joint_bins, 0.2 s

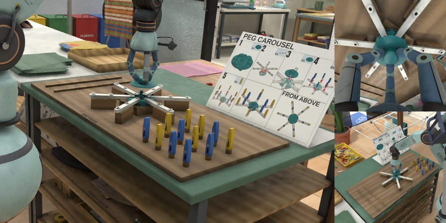R joints -15 29 96 -3 48 -167, 495 135 962, 1 0 -100, -100 -6 -1, 27, tips 0 -22 146, 19 11 146, -17 10 146. Torso joints 285. Base. Camera -295 -907 1302, 62 71 -32, 77 -63 8

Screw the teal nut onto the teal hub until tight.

126 128 131 127 124 130 22 128 128 128 128 128 128 128 128 128 128 128 128 128
